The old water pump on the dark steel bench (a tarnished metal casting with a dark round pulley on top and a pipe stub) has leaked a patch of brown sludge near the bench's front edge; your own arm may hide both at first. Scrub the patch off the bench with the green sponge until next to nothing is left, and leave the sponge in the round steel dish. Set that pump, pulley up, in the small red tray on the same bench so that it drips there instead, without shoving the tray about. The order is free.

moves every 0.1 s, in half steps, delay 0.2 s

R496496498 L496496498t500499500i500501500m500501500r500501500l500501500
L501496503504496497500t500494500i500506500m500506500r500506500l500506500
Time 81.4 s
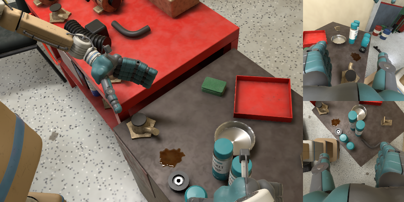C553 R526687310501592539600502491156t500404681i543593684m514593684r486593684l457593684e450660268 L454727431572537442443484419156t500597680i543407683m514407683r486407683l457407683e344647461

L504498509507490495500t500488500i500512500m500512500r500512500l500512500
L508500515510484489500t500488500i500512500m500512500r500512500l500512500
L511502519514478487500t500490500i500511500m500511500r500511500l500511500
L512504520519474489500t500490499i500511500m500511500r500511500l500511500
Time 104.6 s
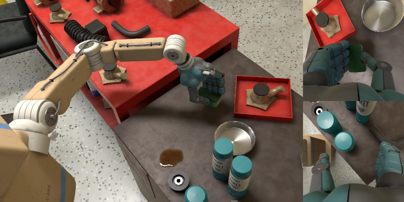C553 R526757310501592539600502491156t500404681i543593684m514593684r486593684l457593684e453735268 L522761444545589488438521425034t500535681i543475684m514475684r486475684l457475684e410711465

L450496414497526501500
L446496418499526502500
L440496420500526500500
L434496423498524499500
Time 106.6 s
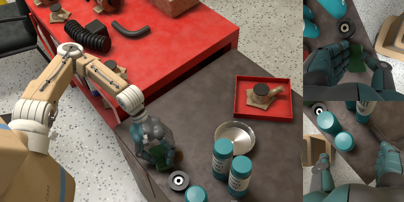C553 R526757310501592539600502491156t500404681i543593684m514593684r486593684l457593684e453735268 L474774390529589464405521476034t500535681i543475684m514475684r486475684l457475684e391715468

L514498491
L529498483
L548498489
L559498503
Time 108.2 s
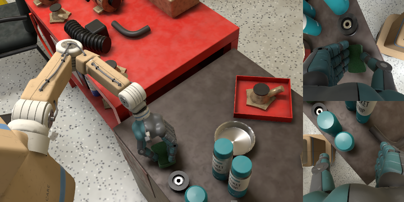C553 R526757310501592539600502491156t500404681i543593684m514593684r486593684l457593684e453735268 L475775391530589464405522476034t500535681i543475684m514475684r486475684l457475684e391715468

L545498487
L557498502
L556498518
L544498527
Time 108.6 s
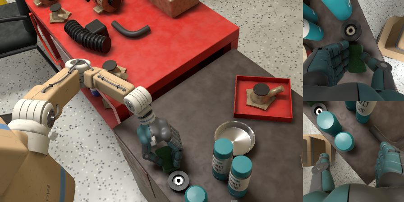C553 R526757310501592539600502491156t500404681i543593684m514593684r486593684l457593684e453735268 L484775389529589464405521476035t500535681i543475684m514475684r486475684l457475684e398733459

L519498532
L494498533
L468500524
L447500511
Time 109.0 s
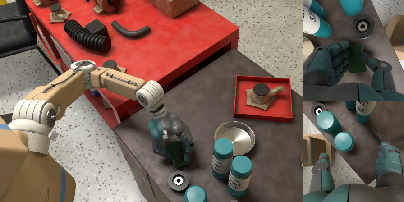C553 R526757310501592539600502491156t500404681i543593684m514593684r486593684l457593684e453735268 L490775394528589463405521476035t500535681i543475684m514475684r486475684l457475684e401731460

L435498496
L433498481
L449498469
L466500465
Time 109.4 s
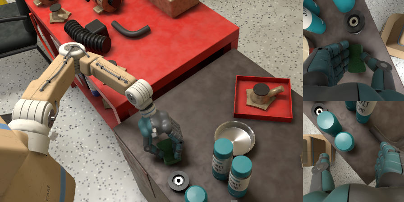C553 R526757310501592539600502491156t500404681i543593684m514593684r486593684l457593684e453735268 L478775395530589464405522476035t500535681i543475684m514475684r486475684l457475684e392712468

L482500475
hold
hold
hold
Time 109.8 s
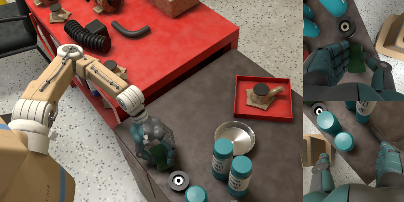C553 R526757310501592539600502491156t500404681i543593684m514593684r486593684l457593684e453735268 L474775391529589464405522476035t500535681i543475684m514475684r486475684l457475684e391717467

L495480497
L496460498
L510442507499498502500
L525434522499496502500
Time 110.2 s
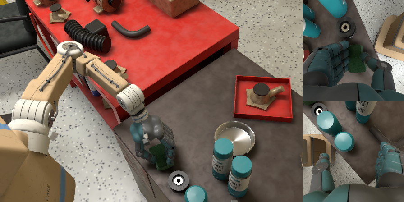C553 R526757310501592539600502491156t500404681i543593684m514593684r486593684l457593684e453735268 L474771391529589464405521476035t500535681i543475684m514475684r486475684l457475684e393708469

L549448536500492500500
L570468547498488499500
L579482552498488499500
L582488551501488498500
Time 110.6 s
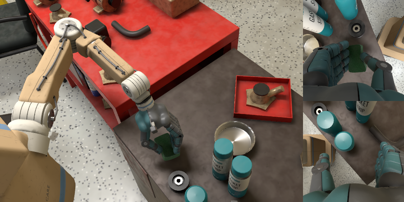C553 R526757310501592539600502491156t500404681i543593684m514593684r486593684l457593684e453735268 L485761398530589466407520470035t500535681i543475684m514475684r486475684l457475684e399692470

L588490539501486498500
L593490525501484498500
L596490514501486498500
L597490503501486498500
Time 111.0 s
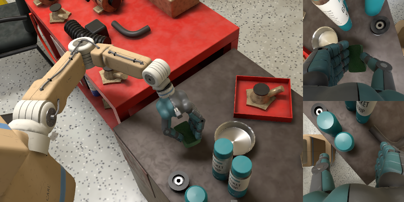C553 R526757310502592539600502491156t500404681i543593684m514593684r486593684l457593684e453735268 L503759406533589468410520462035t500535681i543475684m514475684r486475684l457475684e406709467

L599490495503484499500
L598490490503484499500
L592490482503486499500
L584490480503488499500
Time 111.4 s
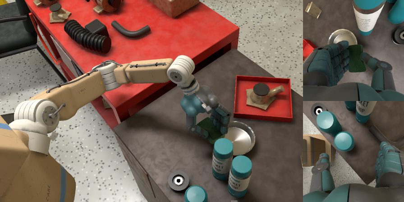C553 R526757310502592539600502491156t500404681i543593684m514593684r486593684l457593684e453735268 L528757407536589471415519451035t500535681i543475684m514475684r486475684l457475684e430731448

L566492482502490496500
L543494486502492496500
L520494492
hold
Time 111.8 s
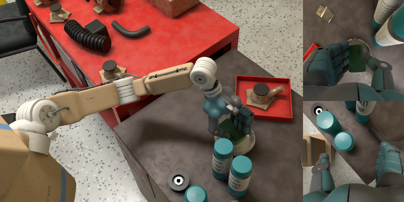C553 R526757310501592539600502491156t500404681i543593684m514593684r486593684l457593684e453735268 L543757404538589474418519446035t500535681i543475684m514475684r486475684l457475684e444733435

hold
hold
hold
L498496499
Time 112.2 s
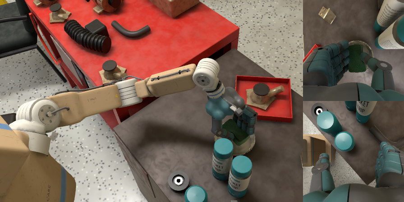C553 R526757310501592539600502491156t500404681i543593684m514593684r486593684l457593684e453735268 L544756404539589475419520445035t500535681i543475684m514475684r486475684l457475684e444733435

L498496499
L498496499
hold
hold
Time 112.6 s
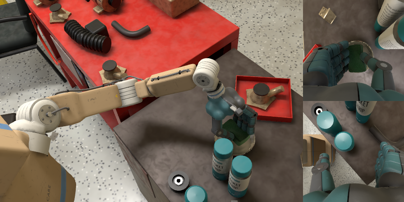C553 R526757310501592539600502491156t500404681i543593684m514593684r486593684l457593684e453735268 L544757404539589475419520445035t500535681i543475684m514475684r486475684l457475684e444734435

L498514499
L500534500503500499500
L500548500
L498548499
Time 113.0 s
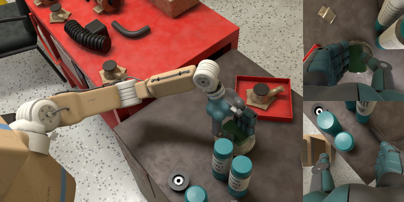C553 R526757310501592539600502491156t500404681i543593684m514593684r486593684l457593684e453735268 L544761404539589475419520445035t500535681i543475684m514475684r486475684l457475684e444736434

L496540498
L496526498
L496510498
hold
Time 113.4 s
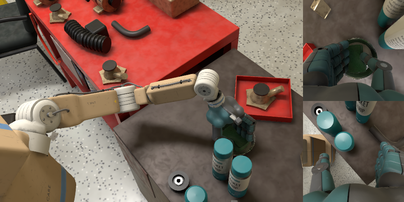C553 R526757310501592539600502491156t500404681i543593684m514593684r486593684l457593684e453735268 L545770404539589476419521445035t500535681i543475684m514475684r486475684l457475684e441740432

L498498499500498500500
L498498499
hold
Lt500496500r500501500
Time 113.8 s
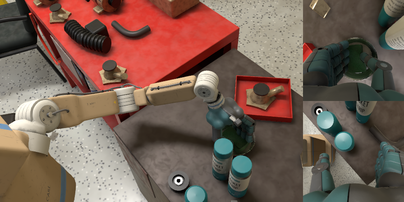C553 R526757310501592539600502491156t500404681i543593684m514593684r486593684l457593684e453735268 L544771404539589476419521445035t500535681i543475684m514475684r486475684l457475684e441741431

Lt500507501i500490502m500490502r500490502l500490502
L498494499t500526501i500469502m500469502r500469502l500469502
L498492499t500538499i500459500m500459500r500459500l500459500
L498490499t500536497i500469499m500469499r500466499l500468499
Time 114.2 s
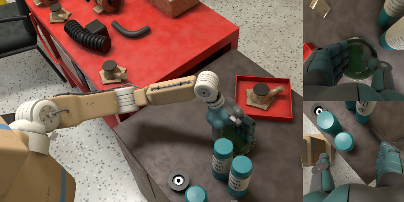C553 R526757310501592539600502491156t500404681i543593684m514593684r486593684l457593684e453735268 L544771404539589476419521445052t500542682i543464686m514464686r486464686l457464686e441741432

L497478501t500526497i500476497m500476497r500475497l500478498
L499466502t500532496r500479498l500475497
L497446501t500536495l500472495
L494430499t500533494l500481497
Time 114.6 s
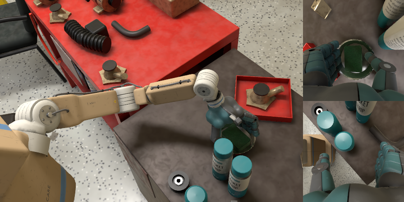C553 R526757310501592539600502491156t500404681i543593684m514593684r486593684l457593684e453735268 L544768404539589476419521445085t500553682i543442685m514442685r486442685l457442685e441740432

L485416494499502497500t500517496l500495499
L474414493t500499500r500501500l500501500
L464420495496500498500t500492502
L462430496t500491502
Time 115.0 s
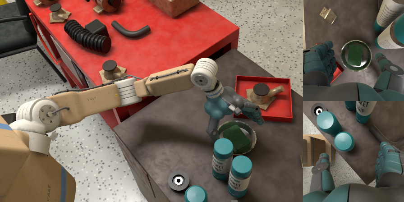C553 R526757310501592539600502491156t500404681i543593684m514593684r486593684l457593684e453735268 L542751403540588476419521445134t500585678i543426683m514426683r486426683l457426683e444731437

L466446496496502498500
L476462494t500496501
L486480497
hold
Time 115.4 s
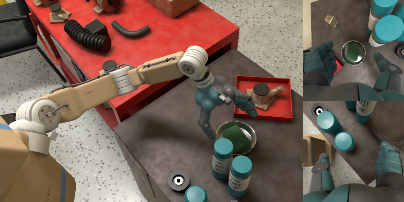C553 R526757310501592539600502491156t500404681i543593684m514593684r486593684l457593684e453735268 L535739403541587473419521445125t500578680i543427683m514427683r486427683l457427683e441725444

hold
hold
hold
hold
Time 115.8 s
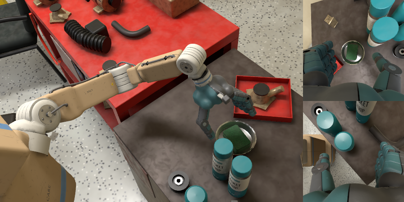C553 R526757310501592539600502491156t500404681i543593684m514593684r486593684l457593684e453735268 L535739403541587473419521445124t500576680i543427683m514427683r486427683l457427683e441724444

hold
hold
hold
hold
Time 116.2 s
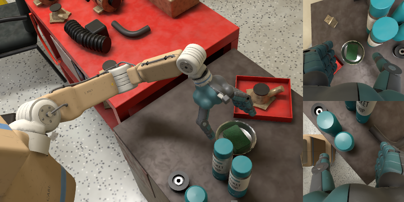C553 R526757310501592539600502491156t500404681i543593684m514593684r486593684l457593684e453735268 L534738403541587473419521445124t500576680i543427683m514427683r486427683l457427683e441724444

hold
hold
hold
hold
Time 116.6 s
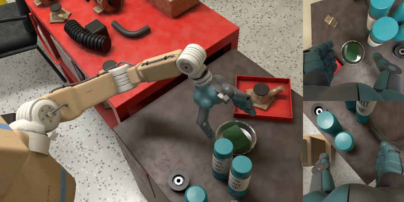C553 R526757310501592539600502491156t500404681i543593684m514593684r486593684l457593684e453735268 L534738403541587473419521445124t500576680i543427683m514427683r486427683l457427683e441724444

hold
hold
hold
hold
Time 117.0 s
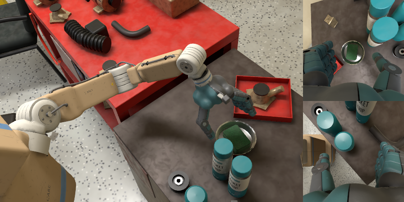C553 R526757310501592539600502491156t500404681i543593684m514593684r486593684l457593684e453735268 L534739403541587473419521445124t500576680i543427683m514427683r486427683l457427683e441724444

done
